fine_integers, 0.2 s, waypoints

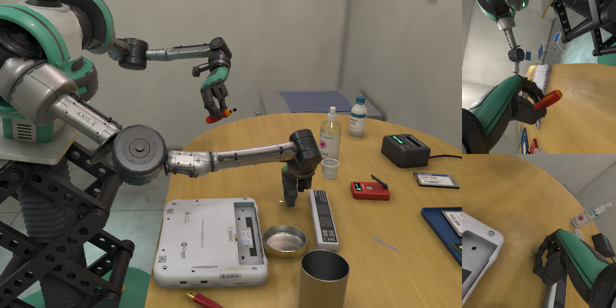R 604 -125 11, 1 -1 -100, 6 100 0, 0, tips 18 39 107, 20 51 108, 7 45 64, -10 41 58, -22 41 52. L 442 155 142, 33 -45 -83, 54 81 -22, 14, tips 15 -31 124, 24 -61 125, 6 -60 125, -11 -43 56, -22 -42 51. Camera 439 -1012 574, 2 90 -43, 100 -3 0
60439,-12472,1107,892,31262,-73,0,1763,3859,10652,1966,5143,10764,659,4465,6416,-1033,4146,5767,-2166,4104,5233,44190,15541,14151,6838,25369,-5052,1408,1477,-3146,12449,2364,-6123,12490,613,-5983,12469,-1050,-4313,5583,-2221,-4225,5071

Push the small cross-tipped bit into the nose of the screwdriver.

60466,-12435,1799,889,31264,-51,0,1770,4261,10446,1997,4789,10564,659,4415,6483,-1051,4163,5755,-2128,4106,5216,44196,15540,14147,6838,25372,-5052,17,1676,-4771,11941,2225,-5162,12180,584,-5473,12260,-1072,-4341,5576,-2170,-4185,5111
